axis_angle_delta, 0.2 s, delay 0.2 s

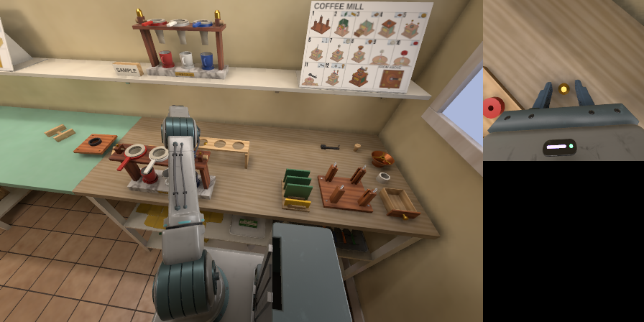R 383 -707 879, 29 -31 -91, -71 -70 1, 44. Base. Head -83 46. Camera -67 70 1533, 8 -69 -72, -99 -12 0

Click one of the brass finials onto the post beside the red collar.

position: 0.0 0.0 0.2; gripper: 0.0
base: 0.0 0.0 0.0
head: 0.1 0.0
